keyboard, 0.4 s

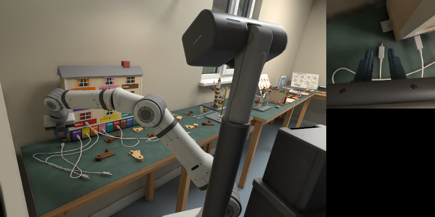R -437 419 736, -23 89 39, 86 0 51, 24. Base. Camera 1246, 3 32 95, 100 -9 0

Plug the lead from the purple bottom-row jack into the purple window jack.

> a1 f11 w1 i3 e3 j2
